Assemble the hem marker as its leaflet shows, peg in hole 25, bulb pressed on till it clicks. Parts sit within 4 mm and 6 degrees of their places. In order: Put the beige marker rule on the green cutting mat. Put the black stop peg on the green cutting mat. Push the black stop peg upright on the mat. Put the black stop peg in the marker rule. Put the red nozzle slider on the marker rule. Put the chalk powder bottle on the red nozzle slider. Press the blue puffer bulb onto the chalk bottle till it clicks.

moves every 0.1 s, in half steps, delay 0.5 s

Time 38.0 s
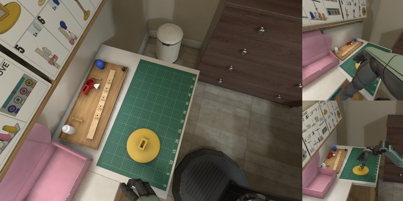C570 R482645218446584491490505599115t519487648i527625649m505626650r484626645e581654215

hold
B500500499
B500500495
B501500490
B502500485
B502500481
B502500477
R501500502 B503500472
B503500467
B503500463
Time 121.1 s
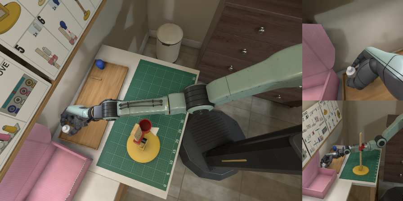C570 R403690289443560444430500572023t520527648i520587650m508552589r486548580e543646307

Rt501512497i502488497r500500496
Rt501513497i502487497m500500496r500500496
Rm500500496r500500497
Rm500500496r500501497
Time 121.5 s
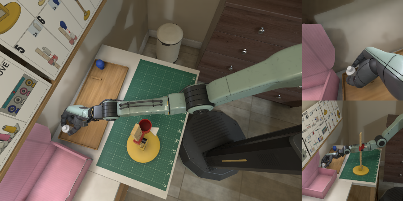C570 R403690289443560444430500572017t520531649i520582650m508552589r486548579e543646307

Rm500500496r500501497
hold
Rm500500496r500501497
hold
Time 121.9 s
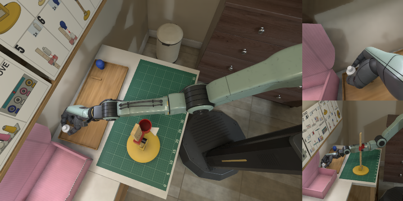C570 R403691289443560444430500572015t520532648i521581650m508552584r486548574e543646307

R500496500
R502494499m500502499r500502498
R503486500
R506472501
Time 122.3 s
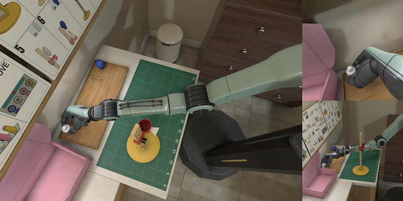C570 R403691289443560444430500572015t520532648i520581650m508552579r486549571e543646307

R512452503499498498500
R525438506494494495500
R539432508491488492500
R553430508491482492500
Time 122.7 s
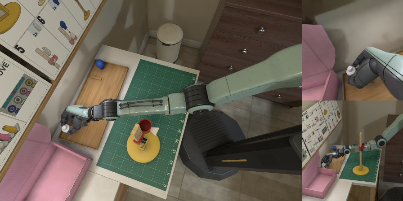C570 R403690289443560444430500572016t520532648i520581650m508554576r486551568e544647307

R566432505490478493500
R578434497492474496500
R584434492496472498500
R586436488498472501500
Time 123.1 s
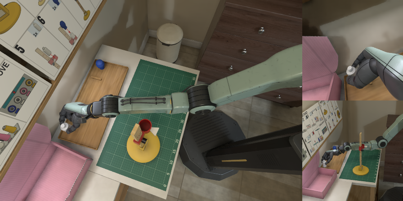C570 R407679289446560441429504570016t520532648i520581650m508554576r486552567e549651310

R587438490501474504500
R590440490502478506500
R590438493500480507500
R588438494500482507500
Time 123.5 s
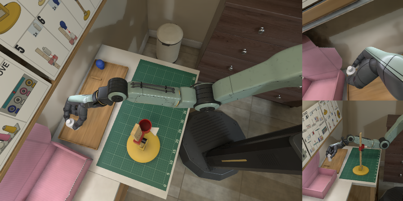C570 R423664289459559431419510557016t519532648i520581650m508554576r486552567e557657314

R589438496499484508500
R591438494499484508500
R591438494498484507500
R590440493498482507500
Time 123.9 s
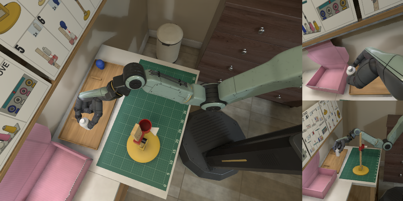C570 R443650287468558425410506543016t519532648i520581650m508554576r486552567e565663316

R590446493498480504500
R590448490500478503500
R584458489501478502500
R573474490500480500500
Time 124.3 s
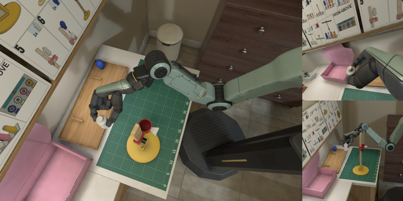C570 R463636286472557422406500534016t519532648i520581650m508554576r486552567e573666317

R555490494500484500500
R535504496500488500500
R516510498
R504512499
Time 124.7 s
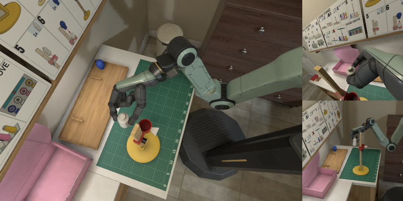C570 R484625284481556419402496521016t519532648i520581650m508554576r486552567e575667320

R502510499499498498500
hold
hold
hold
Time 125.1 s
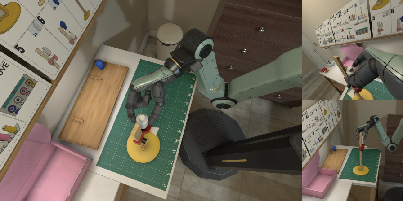C570 R495623283488556418401495511016t519532648i520581650m508554576r486552567e578669320

hold
hold
hold
hold
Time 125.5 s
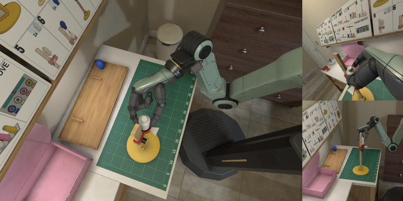C570 R495625282489556418401496510016t519532648i520581650m508554576r486552567e579669320

R501502502502500499500
R501504502
R503506500
R503508500500500497500
R500512500
R499516498
R500520500
R500522500
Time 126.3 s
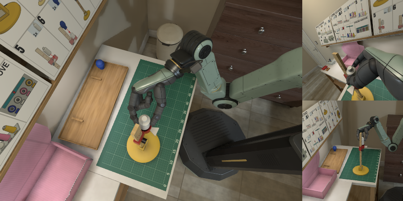C570 R495626282490556418401496510016t519532648i520581650m508554576r486552567e580669320

R500520500
R502516499
R500510500
R499506498t502510498i501491498
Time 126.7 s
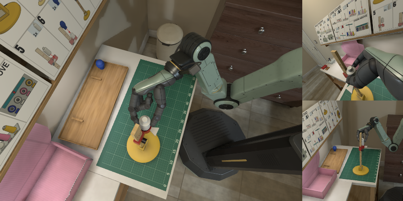C570 R495629282490556418401498510016t519532648i520581650m508554576r486552567e582670320

Rt500503499i500497499
Rt500499500i500501500
hold
Rt500499500i500501500
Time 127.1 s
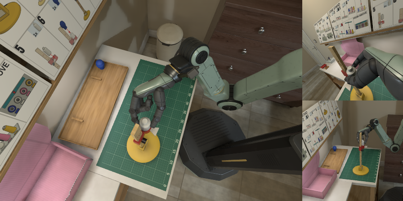C570 R495633282490556418401498510016t519532648i520581650m508554576r486552567e585671319

hold
Rt500497500i500503500
Rt500494500i500505500m500499504r500498504
Rt500494500i500505500m500499507r500497507
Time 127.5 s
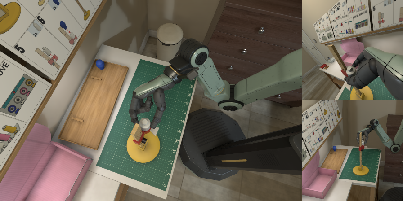C570 R495633282490556418401497510019t519530648i520583650m508554576r486552567e586671319

Rm500500507r500497508
Rm500500507r500499507
Rm500499506r500500505
Rr500500503
Rm500500502r500500502
Ri499500500
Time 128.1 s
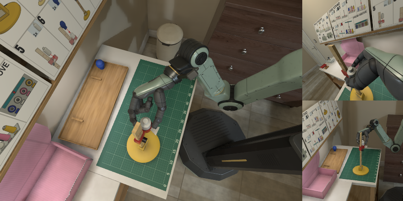C570 R495633282490556418401497510027t519525648i520588650m508553582r486549573e586671319

R501498502m500500501
R501496504
R500490510
R502482519
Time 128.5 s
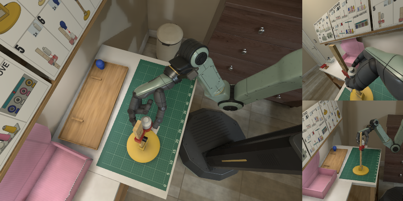C570 R495633282490556418401497510028t519524648i520589650m508553589r486549580e586671319

R500478530500502500500t500497500i500502500
R495484544500508500500t500494500i500505500
R486494555500514500500
R475512564500520500500
R466530568502526499500
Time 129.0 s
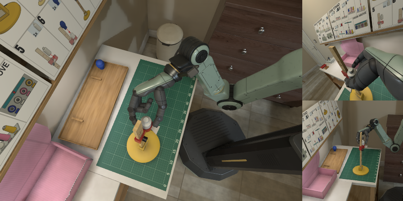C570 R495631284490556418401497510028t519524648i519589650m508552589r486549580e584670320

R460544573502532499500
R455550574502536499500
R454554575502538499500
R454552575502538499500
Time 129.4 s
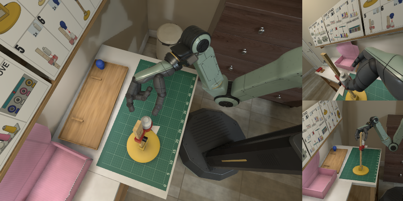C570 R492630296482556419402497520036t519518648i519594650m508552589r486549580e583670323

R454554575502538499500
R454554575502538499500
R454552572502536499500
R452552573502538499500
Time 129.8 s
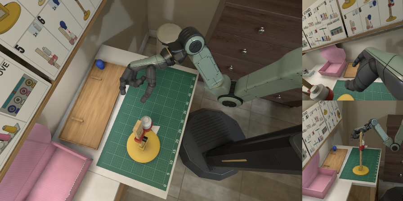C570 R481640313463557427410499544036t519518648i519594650m508552589r486549580e589672323

R452554573502538499500
R452554573502538499500
R451552572502538499500
R451552572502538499500
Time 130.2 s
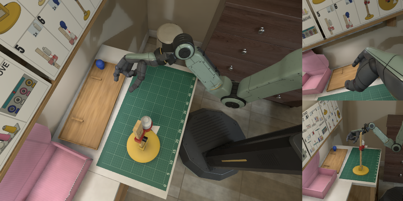C570 R470652330446558439425500566036t519518648i519594650m508553589r486549580e591672322

R451552572502538499500
R451552572502538499500
R450550570503538500500
R452550569503536500500
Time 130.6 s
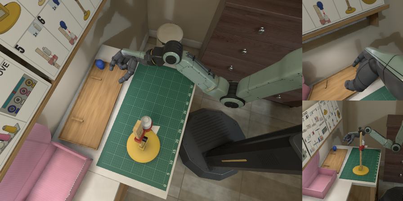C570 R459663347432559456446500584036t519518648i519594650m508553589r486549580e589672323

R457544560502532499500
R466536548502528499500
R477524532502520499500
R484512519502512499500
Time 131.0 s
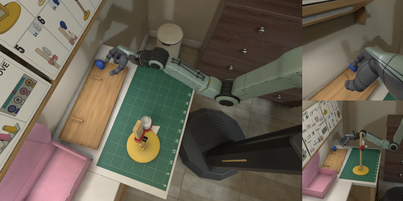C570 R447675364423559476471501596036t519518648i519594650m508553590r486549580e581669324

R493506508
hold
hold
hold
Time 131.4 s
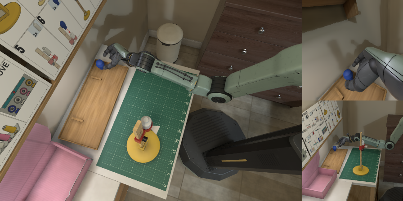C570 R439683376420560492490500599036t519518648i519594650m508553589r486549580e572665326

hold
hold
hold
R494504499
R487512500
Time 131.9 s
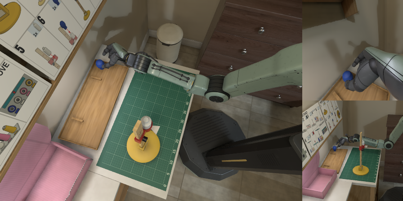C570 R439684377421560494492500600036t519518648i519594650m508553589r486549580e571665326

R478520501500502500500
R473526500t500503500i500499500
R474524499i500498500
R480520497t501509500i501492500m500500498r500500498
R489510498t500501500i500498500m499500500r500499500
R494506499t500505500i500495500m500500499r500500499
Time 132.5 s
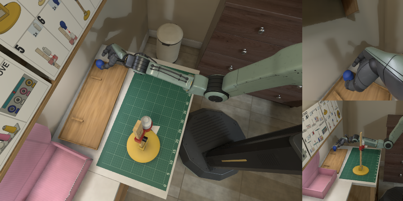C570 R436686377421560494493500600036t519518648i519594650m508553589r486549580e569663327

Rt500497500i500502500m500500501r500500501
hold
Rt500500501i500499500
Rt500506500i500494500
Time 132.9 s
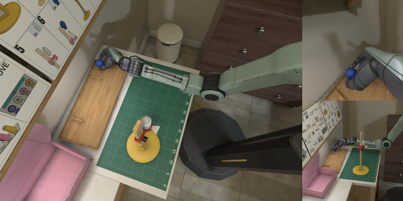C570 R431691377420560494493500600028t520524648i520589650m508552588r486548579e565661327

Rt500509500i500491500
Rt500505500i500496500
Rt500504499i500496499
Rt501515497i502486497m500500497r500500497
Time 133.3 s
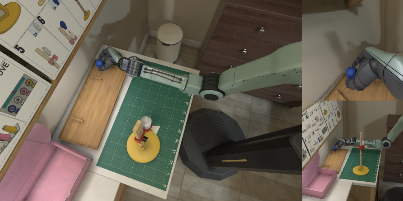C570 R431691377420560494493500600030t520522649i520590650m508552589r486548580e564661327

Rt502525493i504476493m500500496r500500496
Rt502527493i504474493m500500496
Rt502528492i504473492m500500496r500500497
Rm500500496r500500497
Rm500500496r500500497
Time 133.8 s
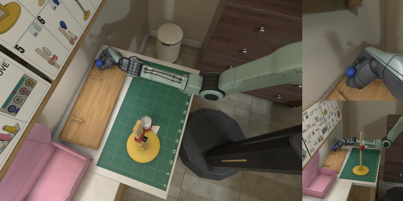C570 R431691377420560494493500600023t520526649i520586650m508552589r486548579e564661327

Rm500500496r500501497
hold
Rm500500497r500501497
R500498500
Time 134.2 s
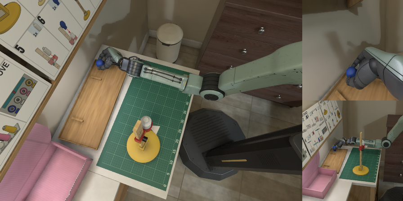C570 R431691377421560494493500600021t520528648i520585650m508553583r486548575e564661327

R500492500m500501498r500501497
R503478498
R509464496500498500500
R516450485500494500500
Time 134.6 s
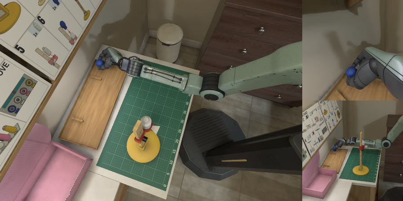C570 R431691377421560494493500600021t520528648i520585650m508553579r486549571e564661327

R525440474498488501500
R534436459500480503500
R542438446501474502500
R546440435501470502500t503527492m500501499r500501500
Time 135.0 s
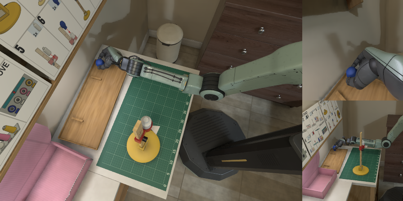C570 R431688376421560494493500600021t519528648i520585650m508554577r486551568e565662327

R548440431498468501500
R550442430498466501500
R549442428500464503500
R549442428500464503500
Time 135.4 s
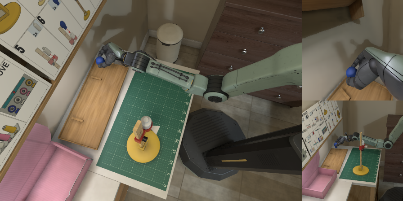C570 R438675369421560486482500598021t519528648i520585650m508554576r486551568e573666325

R549442428498464501500
R549442428498464501500
R549442428498464501500
R549442428500466500500
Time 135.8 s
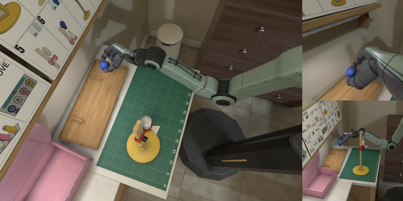C570 R449662353426559468459499591022t519529648i520585650m508555576r486551568e582669323

R549442428500466500500
R548442427498464501500
R548442427498464501500
R548440427498464501500
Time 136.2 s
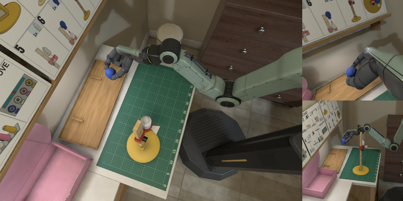C570 R461649336436558450437498578022t519529648i520585650m508555576r486551568e585671323

R548440427498464501500t504527492
R548442427500464500500
R548440427500464500500
R546442428498466501500
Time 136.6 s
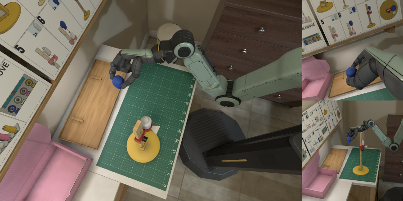C570 R472636320450558436420497560022t519529648i520585650m508555576r486551568e583670323

R544446429498466501500
R537460440500470500500
R530474453500476500500
R519492468497484500500
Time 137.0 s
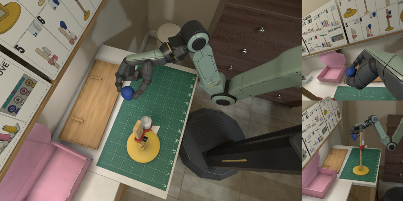C570 R484624303467558425408497538022t520529648i520585650m508555576r486551568e575667324

R510504483497490500500
R504510492
R502510499
hold
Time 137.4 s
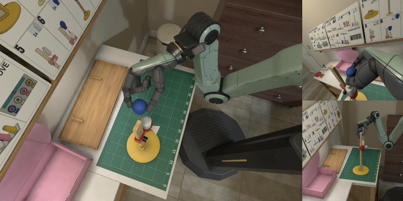C570 R494614289484558420401496516022t521529648i520585650m508555576r486551568e568663324

hold
hold
hold
hold
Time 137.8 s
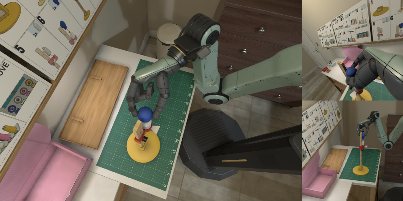C570 R496614285489557419401496510022t521529648i520585650m508555576r486551568e570664323

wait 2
R502502499
R502504499
R502506499
R502506499
R502508499
R500510500
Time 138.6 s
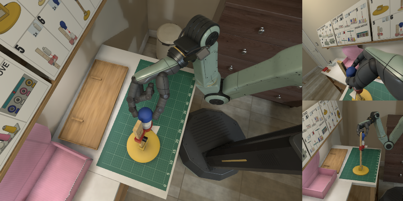C570 R496615285489557418401496510022t521529648i520585650m508555576r486551568e570665323

R499512498
R499512498
R500512500
R500510500
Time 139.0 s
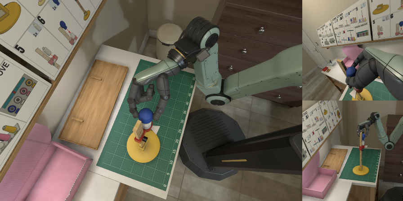C570 R497617285489557418401496510022t521529648i520585650m508555576r486551568e572665323

R500510500
R502514499
R499516498
R498518497
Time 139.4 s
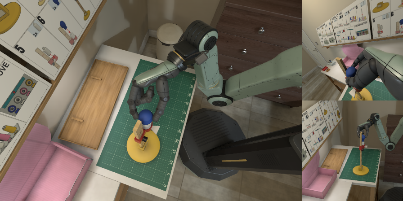C570 R496619285489557418401496510022t521529648i520585650m508555576r486551568e574667322

R498520497t499527492
R498518497
hold
hold
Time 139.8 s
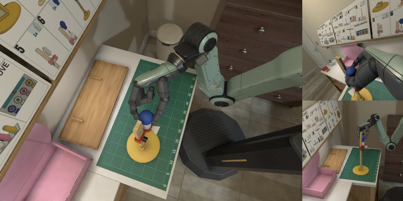C570 R497620285489556418401495510022t523529648i521585650m508555576r486551568e576667322

R495516494
R495514494
R494508492
R492502489
